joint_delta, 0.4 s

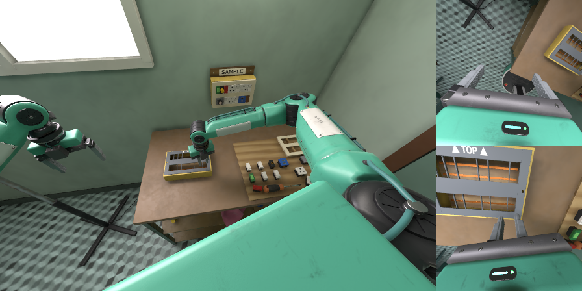R joints 78 35 -100 103 76 -76 73, 543 -135 106, 1 0 -100, -5 -100 0, 24. L joints 64 46 -52 104 76 -112 49, 579 278 295, 0 0 -100, 0 -100 0, 110. Torso joints 705. Base. Head -24 49. Camera 127 -31 713, 60 -27 -75, -41 -91 0

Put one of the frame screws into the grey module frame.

R511642463609476525351500 L500500499500499501500500 T501 B500500500 E501500
